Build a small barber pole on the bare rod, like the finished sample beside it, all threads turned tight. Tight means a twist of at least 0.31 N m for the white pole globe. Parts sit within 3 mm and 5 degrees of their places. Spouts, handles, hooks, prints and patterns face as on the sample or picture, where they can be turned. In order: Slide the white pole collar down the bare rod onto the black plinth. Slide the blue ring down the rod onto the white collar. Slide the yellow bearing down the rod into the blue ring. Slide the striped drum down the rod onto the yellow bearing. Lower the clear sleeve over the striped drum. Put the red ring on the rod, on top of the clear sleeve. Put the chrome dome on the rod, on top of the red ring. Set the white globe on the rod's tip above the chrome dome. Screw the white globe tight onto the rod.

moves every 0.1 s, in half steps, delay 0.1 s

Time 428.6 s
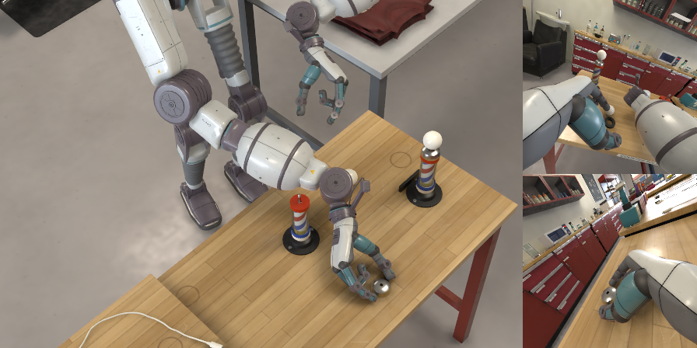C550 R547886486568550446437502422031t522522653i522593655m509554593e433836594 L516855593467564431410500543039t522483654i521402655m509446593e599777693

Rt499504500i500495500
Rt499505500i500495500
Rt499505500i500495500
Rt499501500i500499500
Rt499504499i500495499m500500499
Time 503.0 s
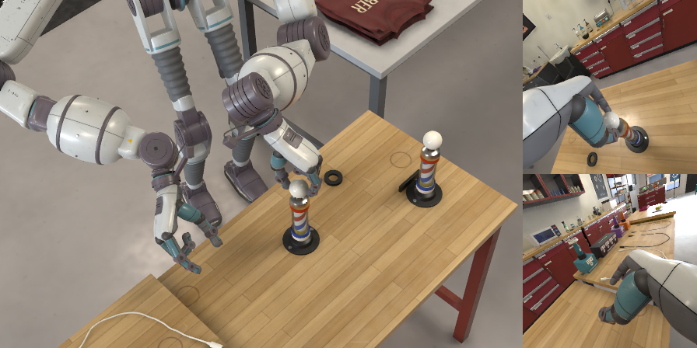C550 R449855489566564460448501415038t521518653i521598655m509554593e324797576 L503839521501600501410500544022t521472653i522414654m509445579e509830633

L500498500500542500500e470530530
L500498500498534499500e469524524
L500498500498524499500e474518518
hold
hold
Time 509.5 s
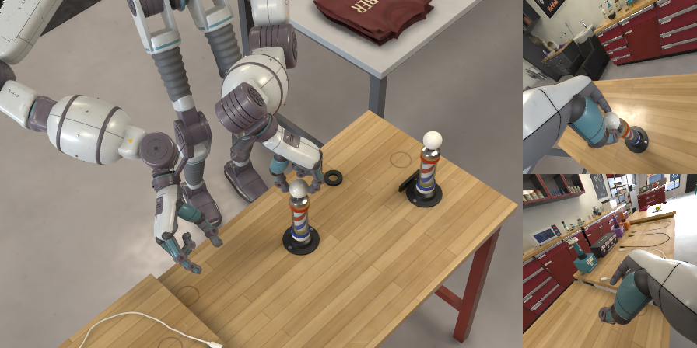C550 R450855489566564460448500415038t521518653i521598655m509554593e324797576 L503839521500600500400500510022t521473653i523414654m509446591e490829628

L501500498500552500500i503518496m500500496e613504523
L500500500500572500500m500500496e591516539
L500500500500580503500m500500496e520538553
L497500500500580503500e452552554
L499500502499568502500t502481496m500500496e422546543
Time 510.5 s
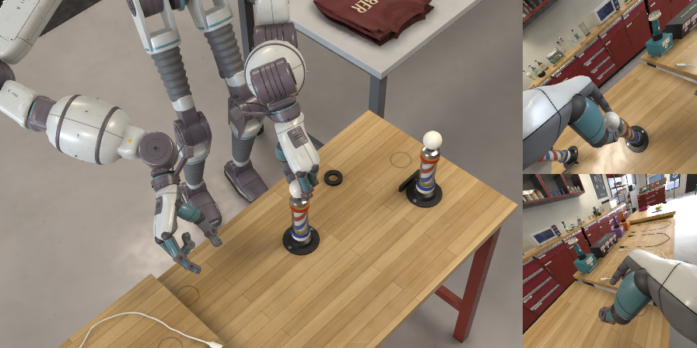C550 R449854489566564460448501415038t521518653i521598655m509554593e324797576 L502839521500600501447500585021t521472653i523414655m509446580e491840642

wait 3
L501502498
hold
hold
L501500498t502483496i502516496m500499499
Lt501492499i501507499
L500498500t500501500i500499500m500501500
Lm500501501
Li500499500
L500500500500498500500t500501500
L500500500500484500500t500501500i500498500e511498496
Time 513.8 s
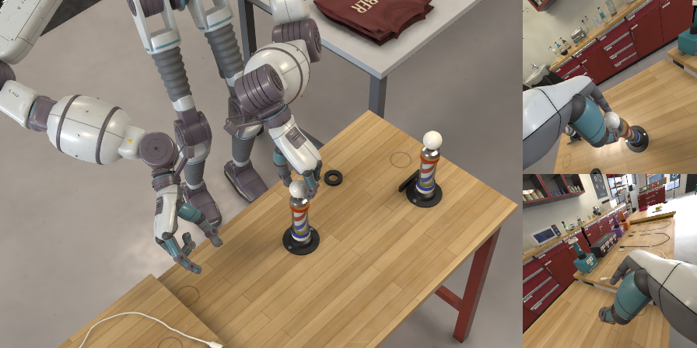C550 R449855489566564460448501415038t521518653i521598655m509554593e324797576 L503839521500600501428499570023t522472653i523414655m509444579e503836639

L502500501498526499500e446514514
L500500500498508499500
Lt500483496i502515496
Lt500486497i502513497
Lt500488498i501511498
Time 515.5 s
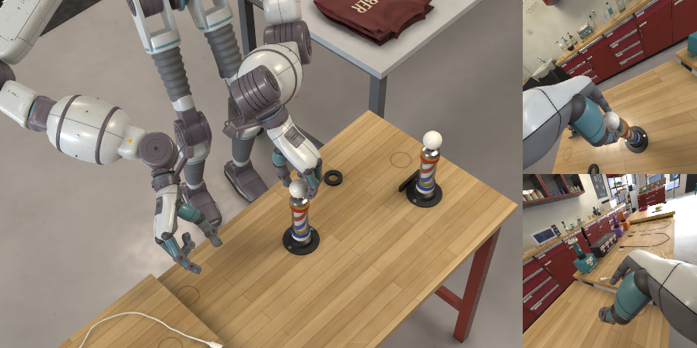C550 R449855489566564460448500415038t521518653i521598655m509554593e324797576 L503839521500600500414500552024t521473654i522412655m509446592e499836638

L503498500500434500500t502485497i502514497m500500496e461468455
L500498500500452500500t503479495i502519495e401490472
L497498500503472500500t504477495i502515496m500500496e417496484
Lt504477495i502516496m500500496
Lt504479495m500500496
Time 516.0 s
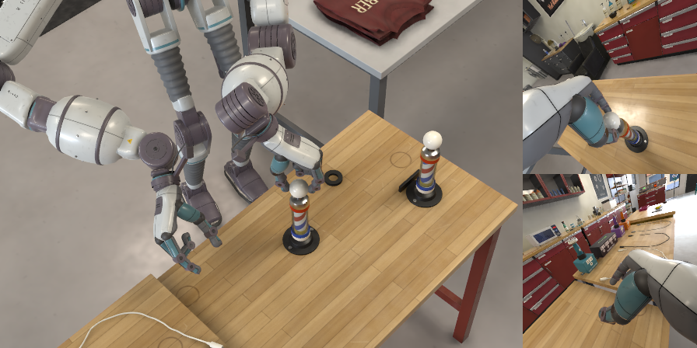C550 R449855489566564460448501415038t521518653i521598655m509554593e324797576 L503839521500600500400500509022t520472653i523415654m509446588e489829628

Lt503484497i502512498m500500496
L498498499500502500500t503486497i501510498m500500496
L500498497500516500500t503484497i502512498m500500496e532504507
L501498498500534500500t503482496i502515496m500500496e575506517
L501498498499556502500t503481496i503518496m500499497e619504525
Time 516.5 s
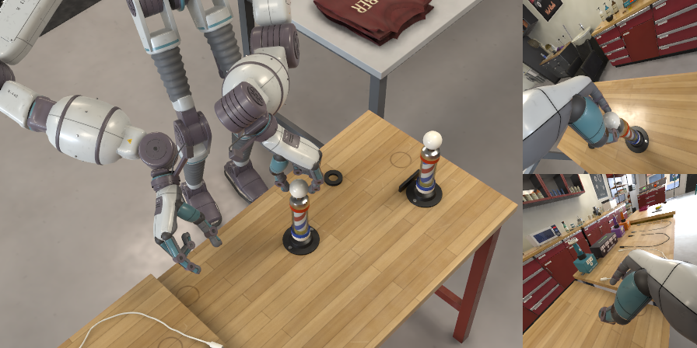C550 R449855489566564460448501415038t521518653i521598655m509554593e324797576 L503839521501600501401501516022t521472653i522414655m509446581e491829628

L501500498500572503500t503480496e595516540
L500500500500580503500m500499499e521538551
L497498498500580503500e452550554
L497498498499566502500e423544542
L498498499497550500500e418530528
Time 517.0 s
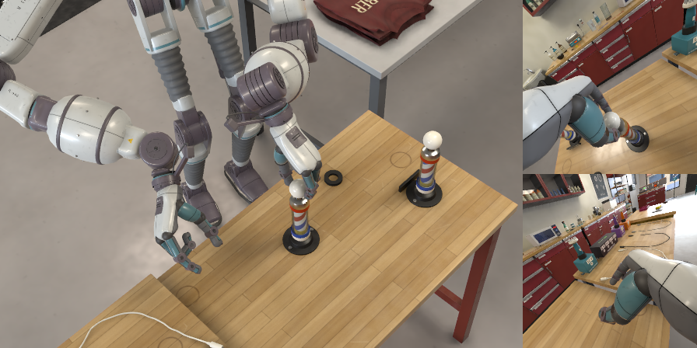C550 R449855489566564460448501415038t521518653i521598655m509554593e324797576 L503839521500600501432499573022t522472653i523415655m509444579e503836639

L498500499497530500500e443516515
hold
L498500499500502500500
hold
Lt502482496i502515496
L498498499t501493499i501506499
Lt500501500i500499500
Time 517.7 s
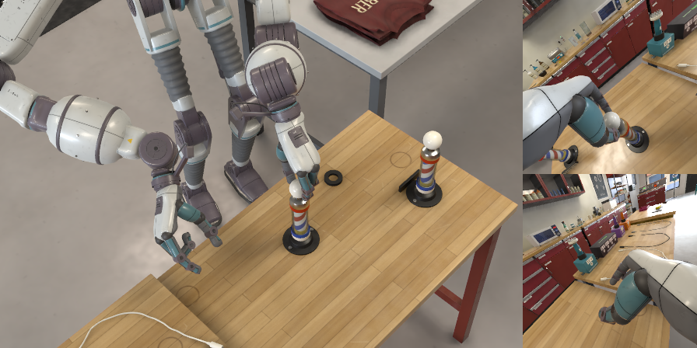C550 R449855489566564460448501415038t521518653i521598655m509554593e324797576 L503839521500600500446500584023t522473654i523414655m509444579e492840642

hold
L498498499i500499500
Lt501500500
Lt501502500i500498500
L500500500500486500500t500505500i499494500m500501503e507496498
L500502500500468500500t500498500i500501500m500501514e523492490
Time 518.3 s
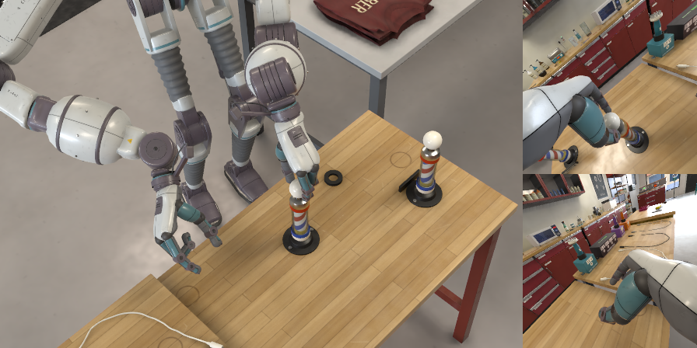C550 R449855489566564460448501415038t521518653i521598655m509554593e324797576 L503838521500600500446500584026t522475654i523412655m509444579e492840642

L502502501500448500500t499493500i500505500e540482478
L502502501502430501500t499493500i500505500e549468462
L501498498500420500500t500493500i500501500e546452447
L501500498500420500500t501494499i501507499e532446441
L501498498500432500500t503486497i502513497m500500496e465466453
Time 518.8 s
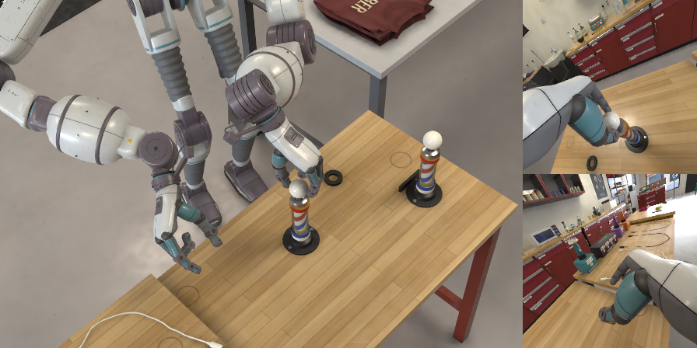C550 R449855489566564460448500415038t521518653i521598655m509554593e324797576 L503839521500600499408500539024t520473654i522412655m509446593e501833635

L501498498502448501500t504479495i503520495e402486470
L497500500503470500500i502517496e414496484
Lt504477495i502517496m500500496
Lm500500496
Li503519495m500500496
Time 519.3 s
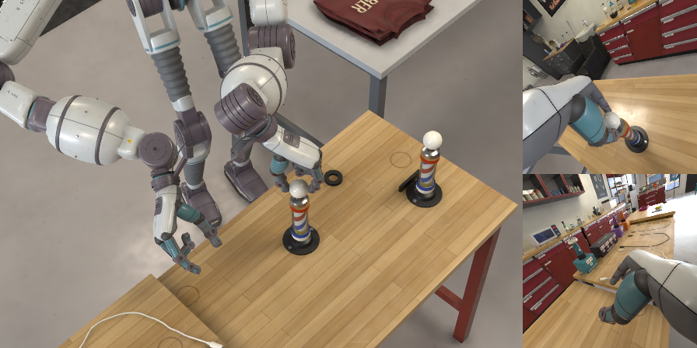C550 R449855489566564460448501415038t521518653i521598655m509554593e324797576 L503839521500600500400500508022t521472654i522414655m509445587e489829628

Lt503482496i503516496
L501498498t501492499i501507499m500500501
Lt499500500i499500500m500500502
L501496498t500501500i500499500
Li500499500
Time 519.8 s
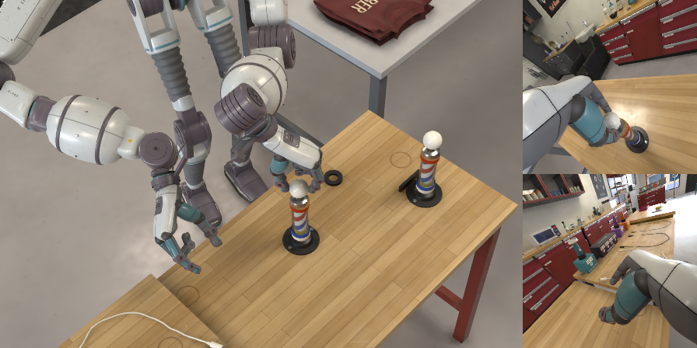C550 R449855489566564460448501415038t521518653i521598655m509554593e324797576 L503839521500600500400500508024t520474654i522413655m509446586e489829628

Lt501500500i500499500
Lt500501500i499498500
L500492500t500505500i499494500m500500502e487500500
Rt500499500i500501500 L500480503497500500500t501508499i499491500m500500503e478498499
R508494503500500503500 L506460512492498501500t501508499i500490499m500500505e479504504
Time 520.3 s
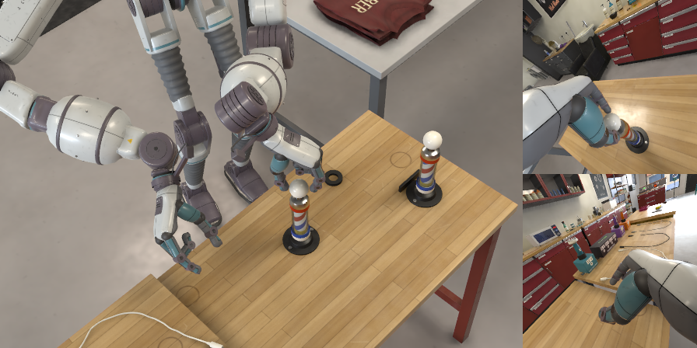C550 R449855489566564460448501415038t521518653i521598655m509554593e324797576 L503837521500600500400500508030t521477654i522409655m509446587e488829628

R517486511500498503500 L513442523487498500500i500494500e483510512
R534474521503494510500 L527436543480498500500t500502500i500497500m500500503
R548462526504488518500 L540436563474496501500
R558454529505482524500 L552450580470496503500e545548562
R561450532505478526500 L557462586469496501500t500499500e574550574
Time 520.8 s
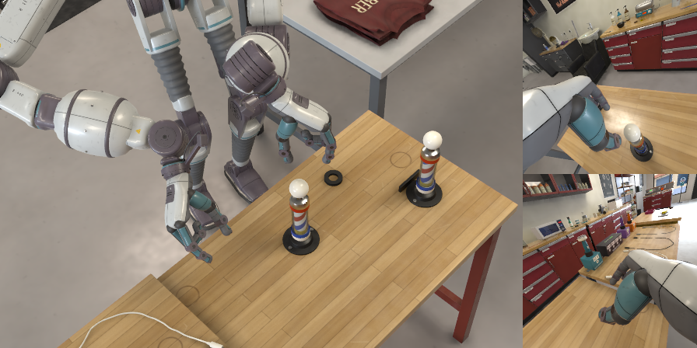C550 R456850493563569464452498412039t521517653i521598655m509554593e327797573 L508823529500599485400501506040t521484653i522401655m509446592e486834634

R561452532505478529500 L559474591469496501500e598548585
R558454529507478530500 L559482591469496501500e600544594
R558456529508478529500e552484454 L558488592469496501500e570544603
R559456528507478528500e558484456 L558490592469496501500e538544612
R560458531505478529500e564486459 L558494592470496503500e521542621
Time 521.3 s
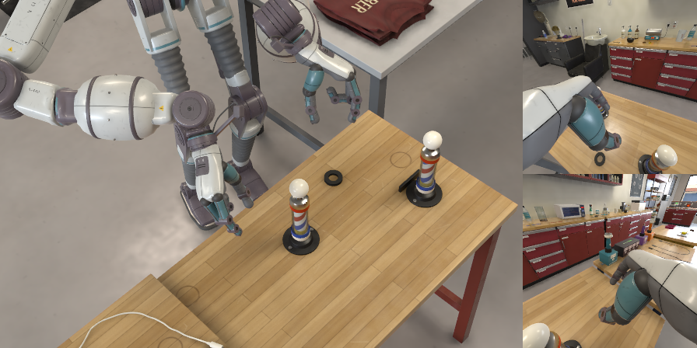C550 R473837503546587480474492404039t521517653i521598655m509554593e339793562 L525815554500588453400501502039t521483653i522401655m509446592e507847658

R560458531505478529500e570486458 L558498592470496503500e516538628
R561462532508478529500e574486459 L554502584472496501500e531528627
R563466533508478529500e582486459 L547504571474496501500e531518617
R566468533505478529500e586486463 L535502550482498501500e514510587
R566472533505480529500e591484466 L521502531489498502500
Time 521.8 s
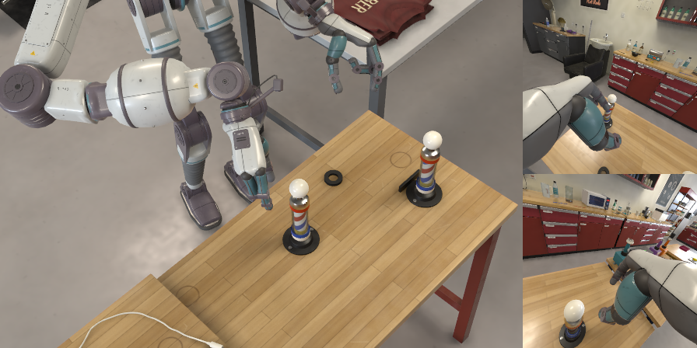C550 R488827512524597493496493400039t521517653i521598655m509554593e358789552 L539813575501573432400500499039t521483653i521401655m509446592e513855691

R564482531507480528500e593484470 L509500514
R563492530508480526500e588486477 L502500504498500499500
R546506525506484522500
R526510515502490514500
R509510504
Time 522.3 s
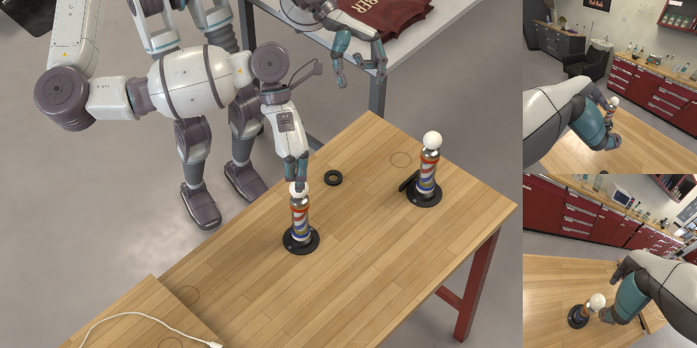C550 R502825521501600499514499401039t521517653i521598655m509554593e381786545 L541813578501571429400500498039t521483653i521401655m509446592e513856698

R502504501502498501500
hold
R500500500500500500500
hold
hold
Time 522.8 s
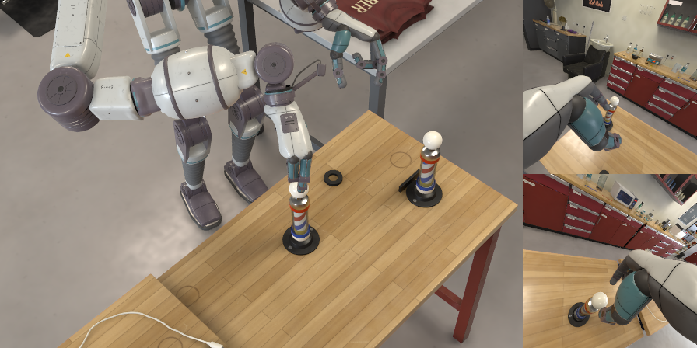C550 R503825521499600500516500401039t521517653i521598655m509554593e383786545 L541813578501571430400500498039t521483653i521401655m509446592e513856698

R498508499500492500500t500501500i500498500
R498516499500484500500t501505500i501495499m500500499
R500528500500474500500t500502500i500499500m500501500
R503536500498466499500
R501540498500462497500m500500501
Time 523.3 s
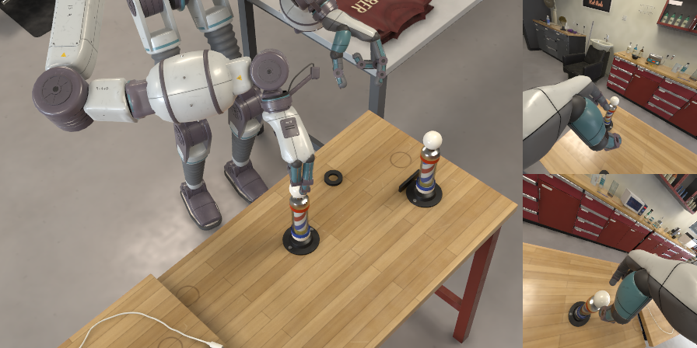C550 R503830521499600500530500405035t521520653i522596655m509554592e380787545 L541813578501571430400500499039t521483653i521401655m509446592e513856698

R498538499501460498500e459496504
R500530500501460498500e463490502
R500520500501458498500e466488502
R500510500501444498500e462480501
R500504500501430498500e460470497
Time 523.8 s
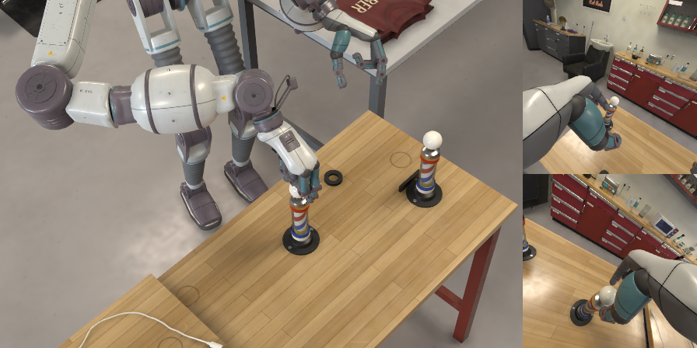C550 R503838521499600499564500423036t521519653i521597655m509554593e371785546 L541813578501571429400500499039t521483653i521401655m509446592e514856698

R500498500501426498500
R500498500501428498500e480454490
R501498498502430497500
R501496498502432497500
R500500500501434498500
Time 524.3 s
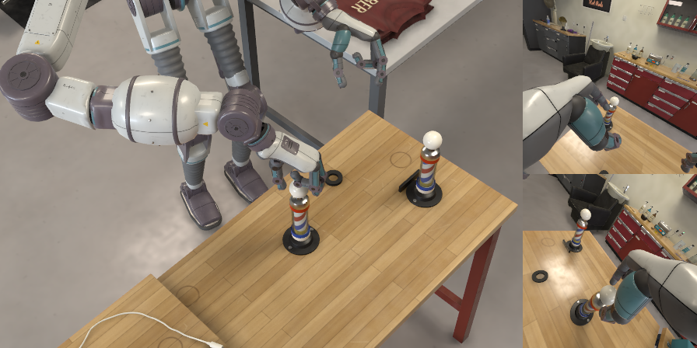C550 R503838521499600499598500480036t521519653i521597655m509554593e365776544 L541813578501571429400500498039t521483653i521401655m509446592e513856698

R501498498501434498500
R503498500503430500500
R503498500502426501500
R504498501502422501500e568530497
R502500501502412501500e588538500
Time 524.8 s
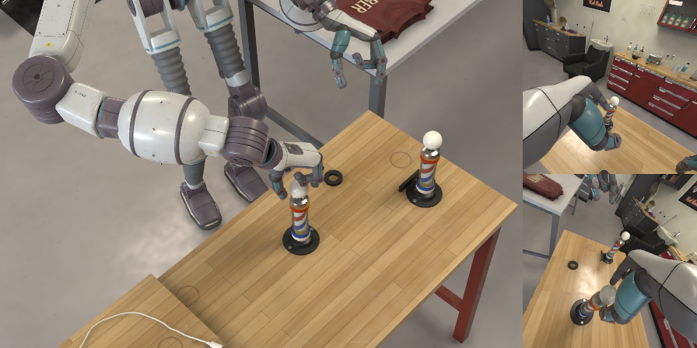C550 R503838521500600499590500543036t521519653i521597655m509554593e373776542 L541813578501571430400500498039t521483653i521401655m509446592e513856698

R500502503502400501500t500501500i500498500
R502498501502392501500t500505500i500495500
R503498502500392503500i500494500
R502500504499392504500i501494500e620468494
R502498504499394504500t500504500i501494500e609452495
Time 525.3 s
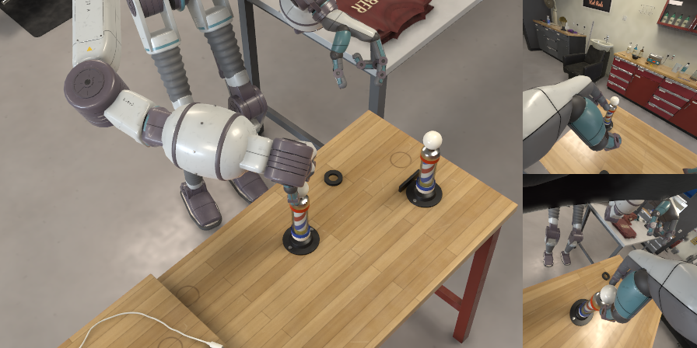C550 R503838521502600500518499598030t521523653i522592655m509554593e399780542 L541813578501571430400500498039t521483653i521401655m509446592e513856698

R502496501499412504500i501494500e585442494
R502496501499434504500t500503500i500494500e560440493
R498498499499464504500t500499500i500494500
R500498500499488502500t501505499i501493498m500500499
Rt501512498i502487497m500500496
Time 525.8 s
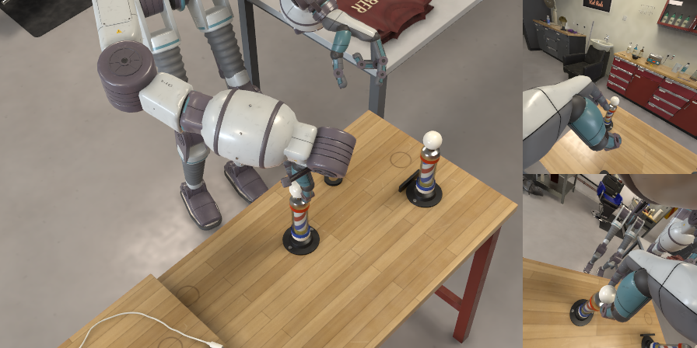C550 R503838522500600501459500591025t521525653i522586655m509554593e418768540 L541813578501571430400500498039t521483653i521401655m509446592e513856698

Rt502519496i503481494
Ri503482495m500500496
R500498497t502518496i503480495m500500496
R498498496500502500500m500500496
R498498496500518500500i503481495m500500496
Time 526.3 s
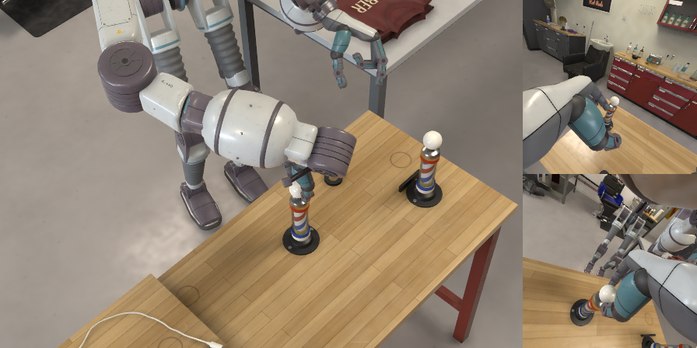C550 R503838521500600500459500591021t521528653i523585655m509554587e418768540 L541813578501571430400500498039t521483653i521401655m509446592e514856698

R498498496500542500500i503480495m500500496e471502495
R498498496500570500500
R498498496500592500500i503480495m500500496e415516493
R498498496501602498500
R498498496500604497500e383516499
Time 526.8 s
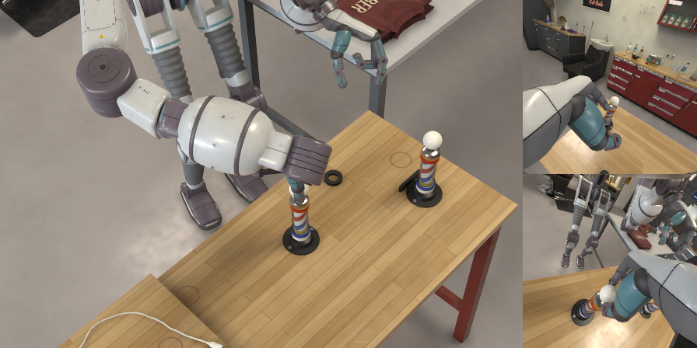C550 R503838521499600500514501599021t521528652i523586655m509554581e407770539 L541813578501571430400500499039t521483653i521401655m509446592e514856698

R497498498500604497500m500501498
R497498498501604496500e381500507
R497498498501596496500
R497498498500586497500e412474506
R498498499500580497500
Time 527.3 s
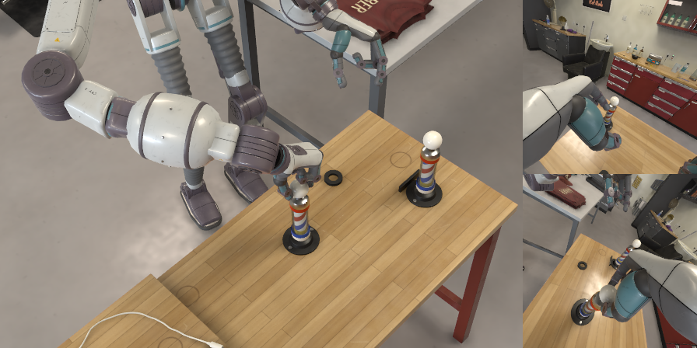C550 R503839521499600500587501549022t521528653i523586655m509555579e379771540 L541813578501571429400500499039t521483653i521401655m509446592e514856698

R498498499500570497500
R497496500500564497500e459472504
R499498502500562497500e470464500
R499498502500562497500
R499498502498560499500
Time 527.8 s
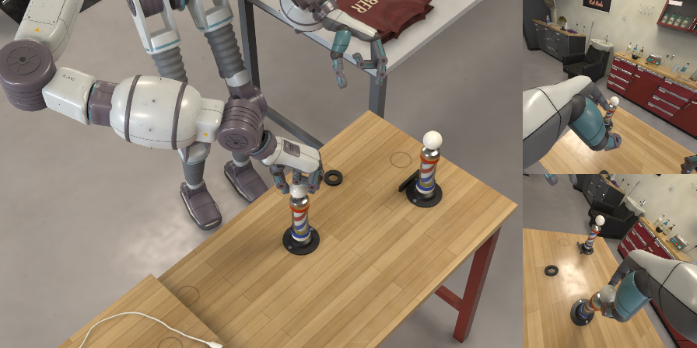C550 R503839521499600500599500488022t521528653i523585655m509555579e367763540 L541813578501571430400500499039t521483653i521401655m509446592e513856698

R499498502500560500500
R499498502500566500500
R502498501498574499500e516526502
R502498501498578499500
R502498501499588502500e552532497
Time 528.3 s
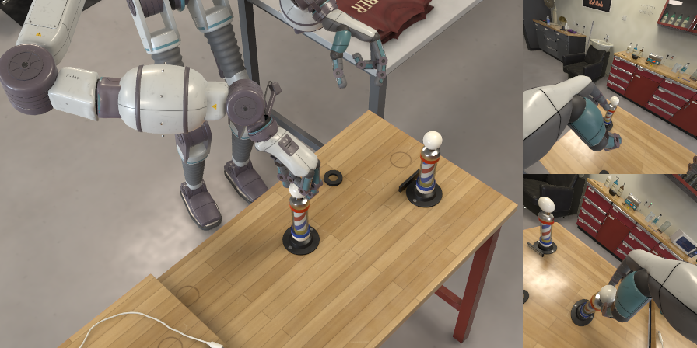C550 R503839521500600500574500432022t521528653i523585655m509555579e367767541 L541813578501571430400500499039t521483653i521401655m509446592e513856698

R502498501499598502500
R502498501499604502500e592536495
R502498501499604502500
R503500500498604503500e612538505
R504500501499604504500e614524506
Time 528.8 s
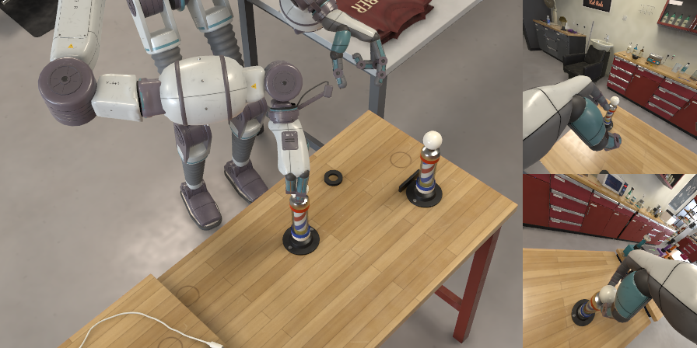C550 R502839521501600501492501400022t520527653i523584655m509555579e385777541 L541813578501571430400500498039t521483653i521401655m509446592e513856698

R503500502499600504500t504519496i502482495e607488499
R504500501500594503500e598446490
R504500501500580503500e584422486
R503498500500566503500e567430491
R504498498500542503500e544456496
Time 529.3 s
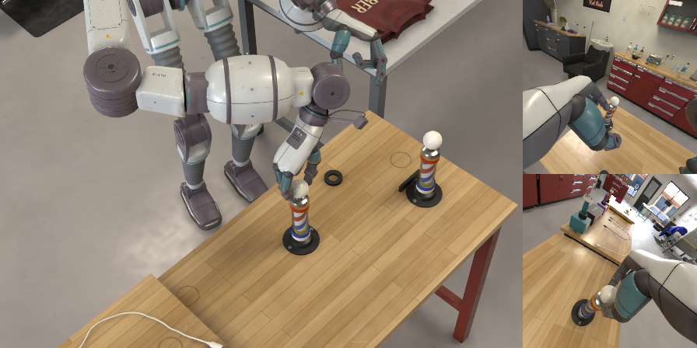C550 R502839521501600500420500439022t520528652i523585655m509555579e410771540 L540813578501571430400500498039t521483653i521401655m509446592e513856698

R504498498502518501500
Rt506518497
hold
Rt506517497i503482496
Rt502508499i501491499e506492499
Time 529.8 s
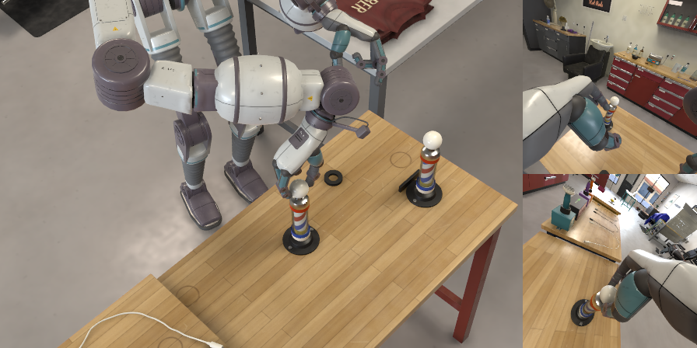C550 R502839521500600500413500450022t520528653i523585655m509555579e415766539 L540813578501571430400500498039t521483653i521401655m509446592e513856698

R503496500t499500500i500499500e505482496
Rt499499500i500500499e504484498
Ri500500499
Rt500499500i500500499
Rt501499500i500501500
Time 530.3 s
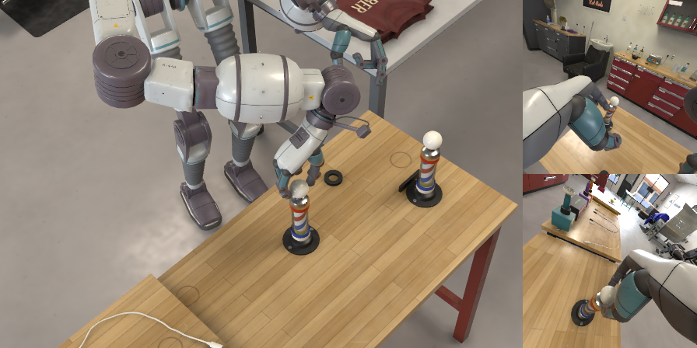C550 R503838521500600500413500450025t519526653i522587655m509555579e416763539 L541813578501571429400500498039t521483653i521401655m509446592e513856698

R500500500500488500500t501494500i500505500m500500501
R500500500500466500500t501491500i499511500m500499507
R500500500500440500500t501493500m500498509e461470488
R500500500500416500500t501498500i499505500m500498509
R498498499498400499500m500500507e421456485
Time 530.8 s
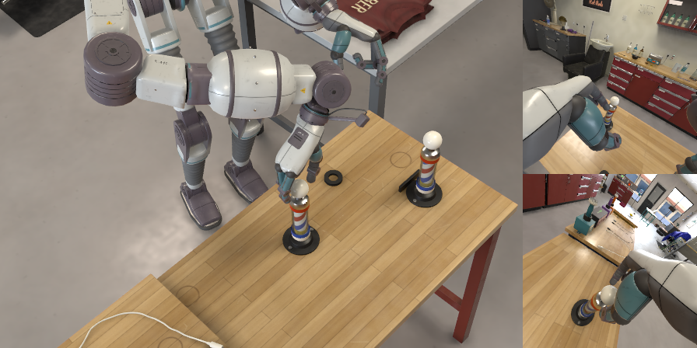C550 R503838521499600500434500425037t520518653i521598654m509554586e412760538 L541813578501571430400500499039t521483653i521401655m509446592e513856698

R497498500500396497500i500499500
R497498500501396498500m500501503e402462493
R497500500501398498500e400464499
R500498500500398497500
R500498500501396496500e406474508
